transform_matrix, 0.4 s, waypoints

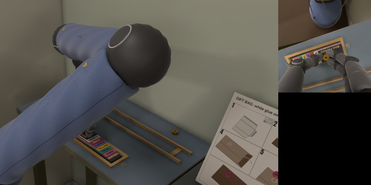R 490 -46 54, 1 0 -100, 12 99 0, 10, tips 0 -16 177, 15 14 177, -15 19 178. Base. Camera 90 -1007 775, 46 74 -48, 86 -51 4
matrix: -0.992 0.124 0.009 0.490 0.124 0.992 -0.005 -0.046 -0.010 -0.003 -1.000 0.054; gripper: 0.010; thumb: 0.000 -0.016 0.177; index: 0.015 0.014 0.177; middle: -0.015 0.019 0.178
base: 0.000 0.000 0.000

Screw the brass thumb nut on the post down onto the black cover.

matrix: -0.615 0.789 0.008 0.488 0.789 0.615 -0.002 -0.044 -0.007 0.005 -1.000 0.054; gripper: 0.000; thumb: 0.000 -0.011 0.175; index: 0.015 0.012 0.177; middle: -0.015 0.016 0.177
